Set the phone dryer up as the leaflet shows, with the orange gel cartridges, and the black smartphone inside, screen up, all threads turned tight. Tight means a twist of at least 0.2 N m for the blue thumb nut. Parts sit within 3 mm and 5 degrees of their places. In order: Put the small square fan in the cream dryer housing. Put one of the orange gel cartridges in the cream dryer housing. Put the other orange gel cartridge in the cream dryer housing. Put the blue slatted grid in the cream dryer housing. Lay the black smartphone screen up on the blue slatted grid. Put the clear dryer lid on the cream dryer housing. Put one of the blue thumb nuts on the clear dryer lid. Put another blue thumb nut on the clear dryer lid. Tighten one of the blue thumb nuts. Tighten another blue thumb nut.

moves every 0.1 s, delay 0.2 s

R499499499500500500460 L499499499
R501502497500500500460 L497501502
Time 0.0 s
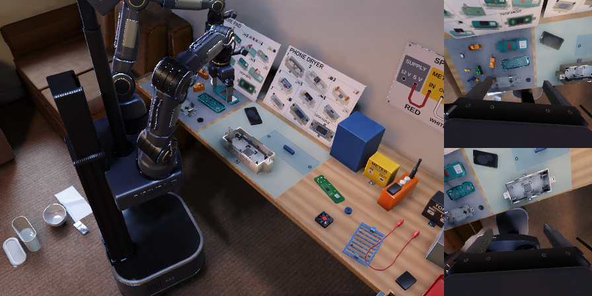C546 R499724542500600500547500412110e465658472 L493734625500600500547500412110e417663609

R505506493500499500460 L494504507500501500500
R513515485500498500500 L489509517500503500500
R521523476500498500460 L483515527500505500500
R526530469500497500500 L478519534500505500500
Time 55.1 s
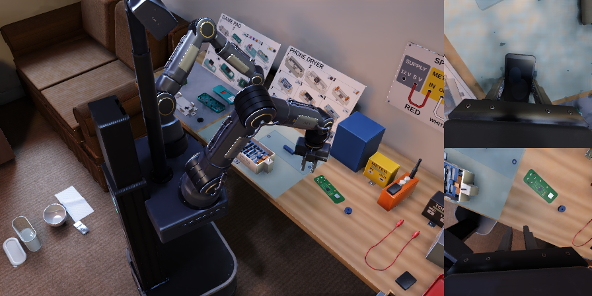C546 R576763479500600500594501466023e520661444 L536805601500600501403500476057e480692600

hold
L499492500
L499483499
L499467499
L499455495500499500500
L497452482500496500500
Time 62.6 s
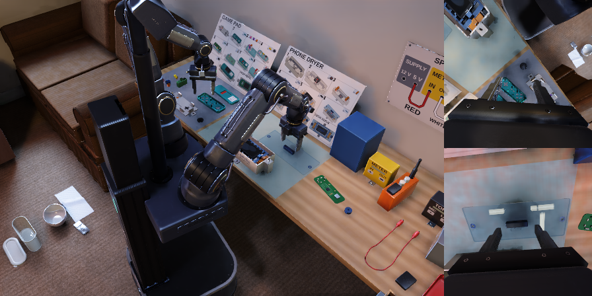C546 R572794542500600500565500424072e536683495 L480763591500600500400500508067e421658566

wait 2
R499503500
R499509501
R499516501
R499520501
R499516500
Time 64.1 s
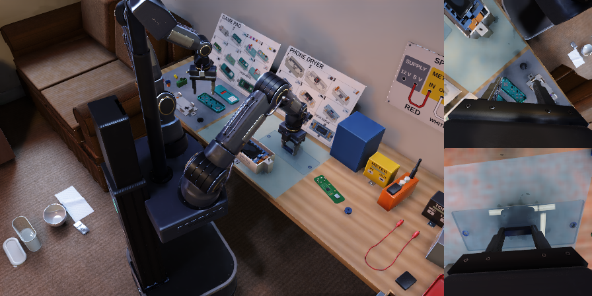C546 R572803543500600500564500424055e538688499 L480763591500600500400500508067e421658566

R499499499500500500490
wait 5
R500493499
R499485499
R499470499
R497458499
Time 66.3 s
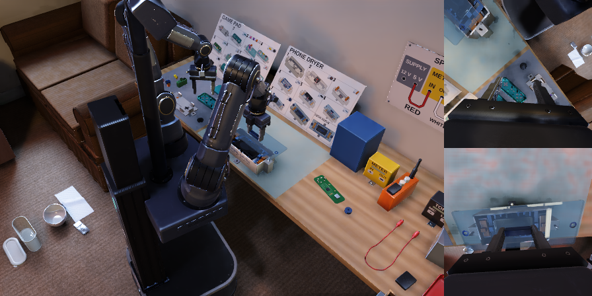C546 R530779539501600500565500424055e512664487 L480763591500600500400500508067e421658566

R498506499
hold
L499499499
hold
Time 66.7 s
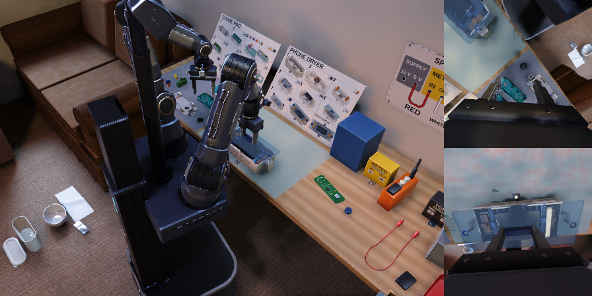C546 R527783539500600500565500424055e512665489 L480763591500600500400500508067e421658566

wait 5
R500501499500500501500
R500503499
R500504499
R499504499
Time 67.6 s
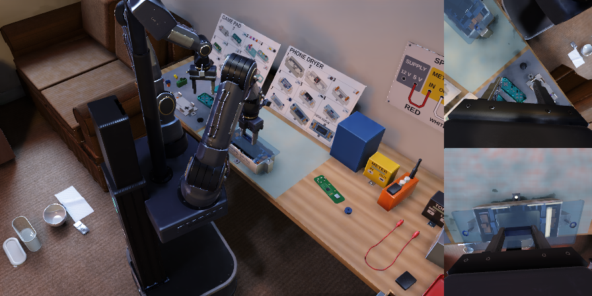C546 R527784539499600500565500424055e512666490 L480763591500600500400500508067e421658566

R499505499
R500505499
R500505499
R500505499
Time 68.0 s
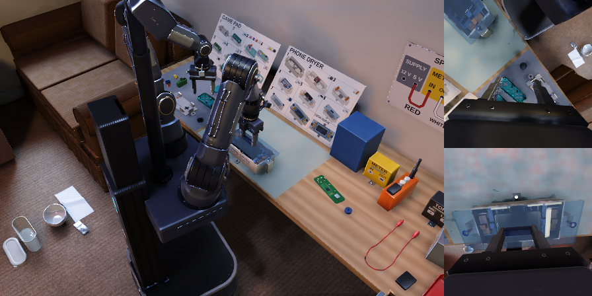C546 R527786539499600500565500424055e513667491 L480763591500600500400500508067e421658566

R499505499
R500505499
R500505499500500500510
hold
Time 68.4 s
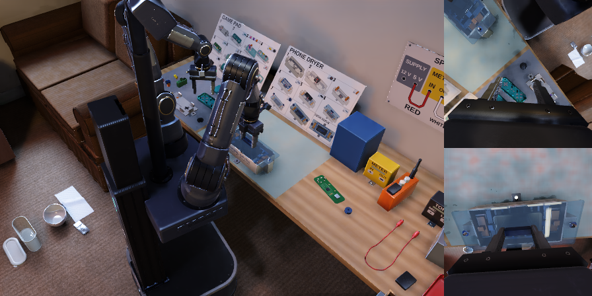C546 R527788539499600500565500424055e513668493 L480763591500600500400500508067e421658566

hold
hold
hold
hold
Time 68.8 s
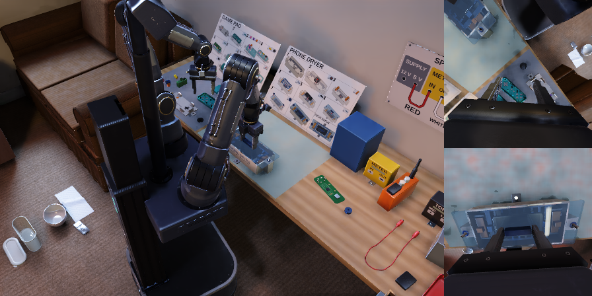C546 R527789539499600500565500424065e514668493 L480763591500600500400500508067e421658566

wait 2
R499492499 L496500504500499500476
R501484498500499500478 L491502512500496500500
R510475491500495500500 L483504523500493500500
R520472482500490500500 L477506533500490500500
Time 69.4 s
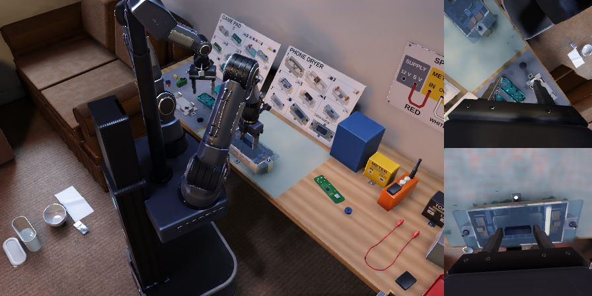C546 R527785539499600500566500425065e513667491 L477763595500600500400500504052e421658566

R530479473500485500500 L473507539501488500500
R538489467500482500500 L470508543501486500500
R542496464500480500500 L468509545500486500500
R540499464500480500500 L469509545500487500500
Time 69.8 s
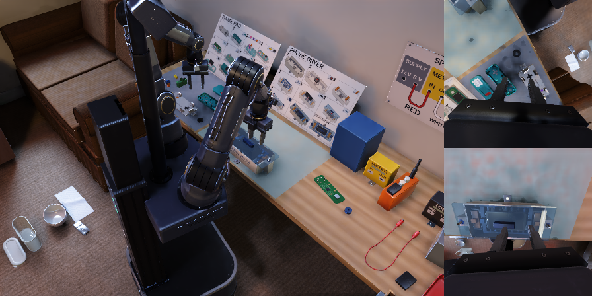C546 R541778528499600500581501441043e518664478 L466767611500600500401500487043e423658567

R540499464500479499500 L469508545501487500500
R541499463500479499500 L468508546501486500500
R541499465500480500500 L469508545501486500500
R541500465500480500500 L468509546501486501500
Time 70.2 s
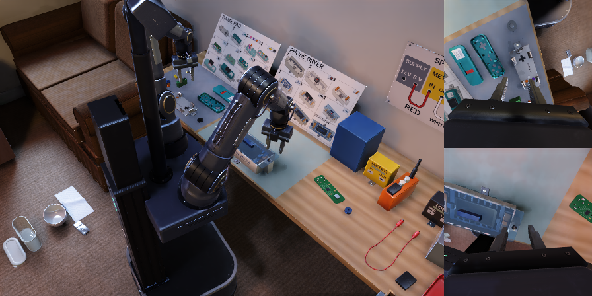C546 R558778513499600500594501467043e526665467 L453771630501600499405500468043e428660575

R541500464500479499500 L468508545501486501500
R541500464500479499500 L468509545500486500500
R541499464500480500500 L469511544500487500500
R541500465500480500500 L470515544501487500500
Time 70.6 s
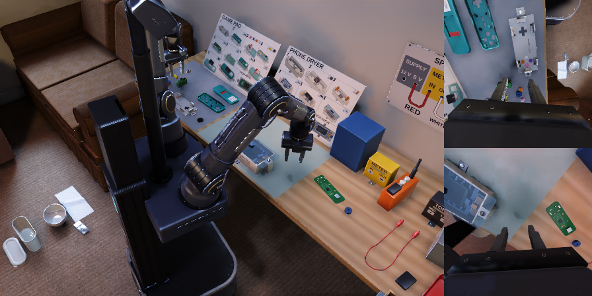C546 R575778499499600500600501495043e532667458 L440775649500600499414500450043e431666587

R541500465500479499500 L473522539501488500500
R541500464500479499500 L477530533501490500500
R541499464500479499500 L485533522501493500500
R541500465500480500500 L492531512501496500500
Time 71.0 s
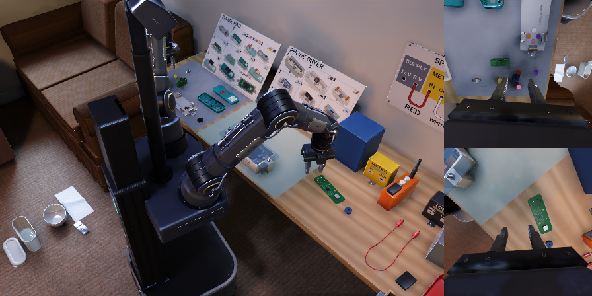C546 R592778485500600500597500524043e539672451 L430785665500600499422500437043e433677601

R541501464500480500500 L496523504
R540504465500480500500 L499514501
R539512465500480499500 L500506499
R536522469501481499500
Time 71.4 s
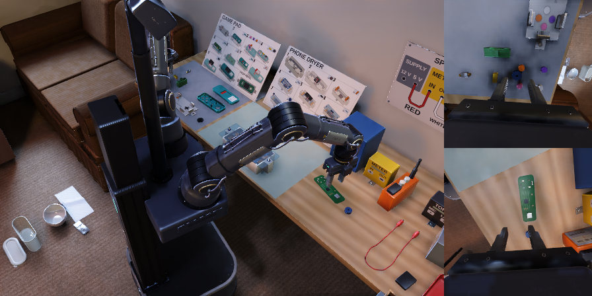C546 R607778473499600500588501548043e546679445 L428793667500600500424500435043e433684607

R525530478501487499500
R516532486500492499500 L499499499
R506525494
R502516497
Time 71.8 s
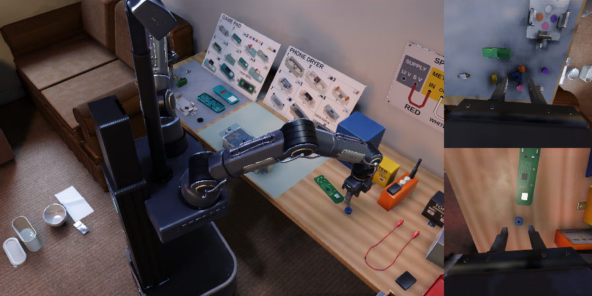C546 R618789463500600501577500564043e555690442 L429794667500600500424500435043e433684607

R500508499
R499502500500500500500
hold
hold
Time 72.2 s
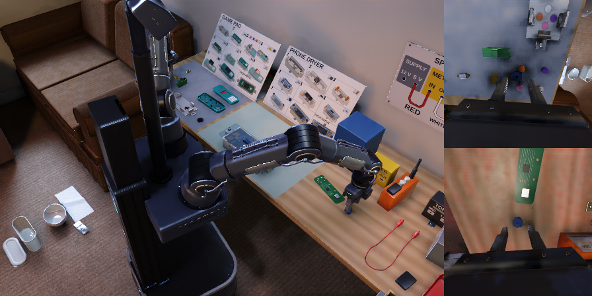C546 R619794462500600500576500565043e556693442 L428794667500600500424500435043e433684607

hold
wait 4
R499505499 L500505500
R499511500 L500511501500499500500
R498519501 L501518501
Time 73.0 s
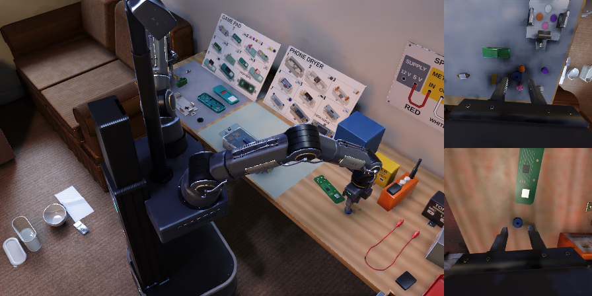C546 R619794463500600500576500565043e556693442 L429795667500600500424500435043e433684608

R498522501500499500500 L501521501
R498519500 L500519500
R499513500500500500460 L499513500500500500460
R499506499500500499460 L499506500501500500460
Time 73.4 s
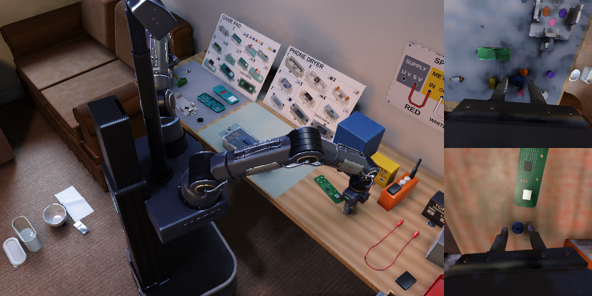C546 R618803463500600500576500566043e559697443 L429803667500600500424500435043e433689611

R499503499500500500460 L499502499501500500460
L500500499500500500461
R500500499501500500461
hold
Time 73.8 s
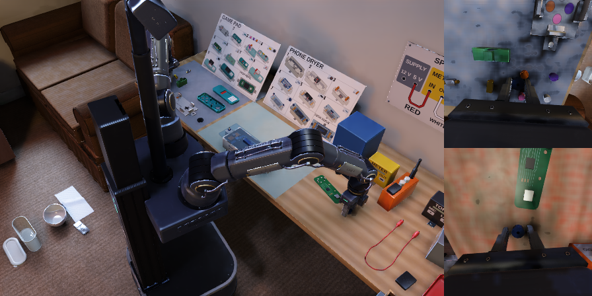C546 R618804463500600500576500565026e560698443 L429805668500600500424500435025e433690612

L499499499
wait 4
R499500500
hold
hold
hold
R499493500 L500493499
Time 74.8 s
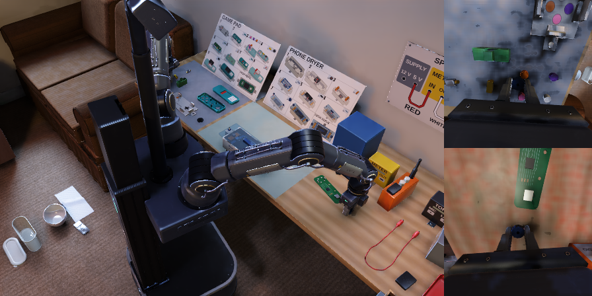C546 R618804463500600500576500565025e559698443 L429804667500600500424500435025e433690612

R499485500 L500484499
R500469499 L499470499
R499457499e487478502 L500459498
R495448503500499500500 L503450495500498500500
R489446507500497500500 L507447490500495500500
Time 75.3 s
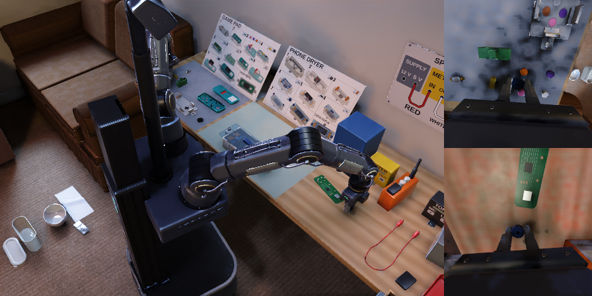C546 R618796463500600501576499565025e556692442 L429796667500600500424500435025e433684608

R479452514500494500500 L513451480499491500500
R470462521500491500500 L519460471499487500500
R461475528500489501500 L526473464500484500500
R457487531500488501500 L528486461500482500500
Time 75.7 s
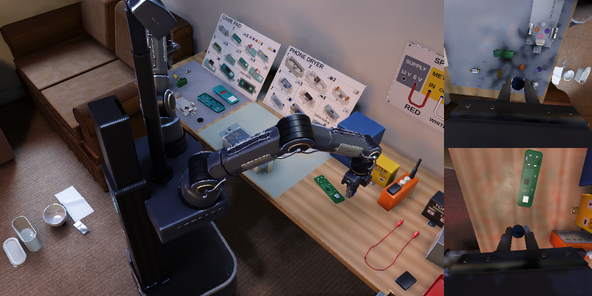C546 R612776468501600501572499570025e546679442 L433776662500600500431500428025e433672595

R454495534500487500500 L530495458499481500500
R454498533500488500500 L529499459499481500500
R452500534500487500500 L530500458500480499500
R454500533500487501500 L529499459500480499500
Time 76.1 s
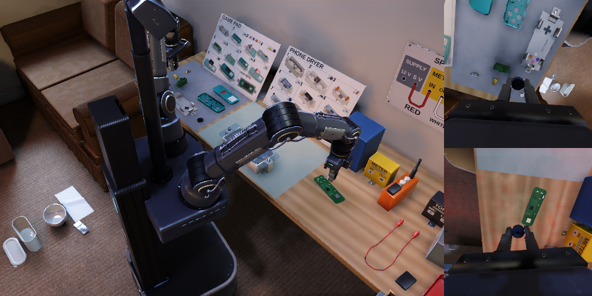C546 R595771481501600501559499581025e537671444 L445771646500600500451500413025e433664584

R452499534500487501500 L531499458500480500500
R453499533500487500500 L530499458499481500500
R453499533500487500500 L529499458499481500500
R454500533500487500500 L529499458500480499500
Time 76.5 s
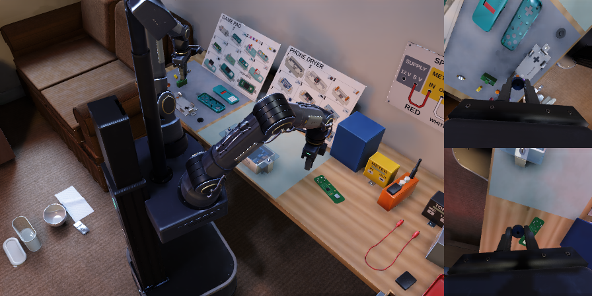C546 R573771496500600500541500591025e532667447 L459771627500600500480500402025e430660576

R454501534500488500500 L531500458500480500500
R456503532500488501500 L530500459500480500500
R462506526500490501500 L530500459499481500500
R470509521501492500500 L530499457499480499500
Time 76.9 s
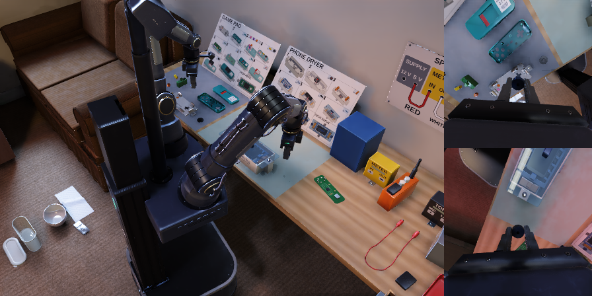C546 R557771508501600500526500597025e530666452 L470771613500600501504501400025e429659572

R483511511501495500500 L529499458499480499500
R493511504 L530499458500480499500
L530500458500480500500
R500502499 L530500457500480500500
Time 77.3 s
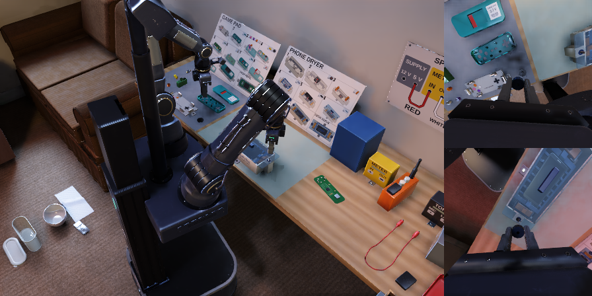C546 R547775516500600500516500599025e532667458 L482771596500600500531500405025e431659572

L530499457499480500500
L529499459499481499500
L529501460500481499500
L528503461500481499500
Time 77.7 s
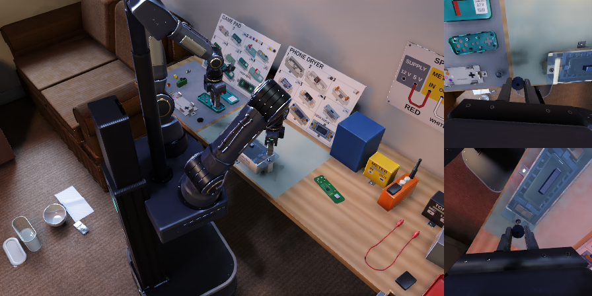C546 R547777516500600500516500599025e532667458 L495771579499600500556501417025e439659573

L524506466499484500500
L518509474499488500500
L510511485500493499500
L503510494500497499500
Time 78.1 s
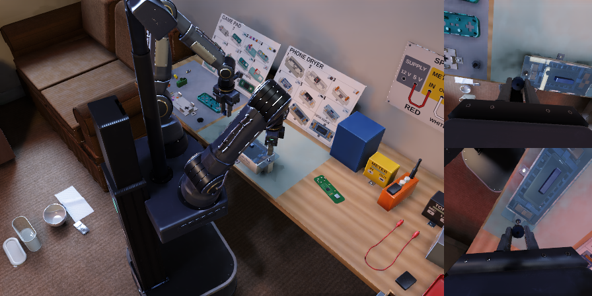C546 R547777516500600500516500599025e532667458 L506773564499600500574501433025e452660571

L499506499
L499502500
hold
hold
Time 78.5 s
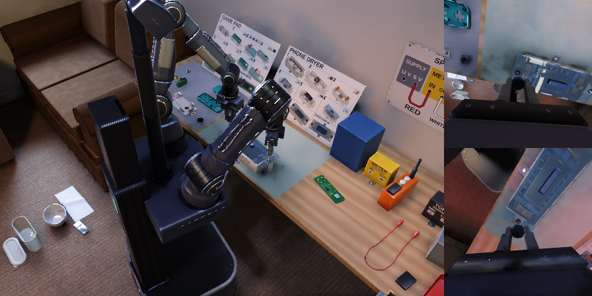C546 R547777516500600500516500599025e532667458 L507777562500600500577500437025e455660571

hold
hold
hold
L499500500
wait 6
R499501499 L499500500
R499503499 L499503500
R500505499 L499505500
R500505500 L499506499
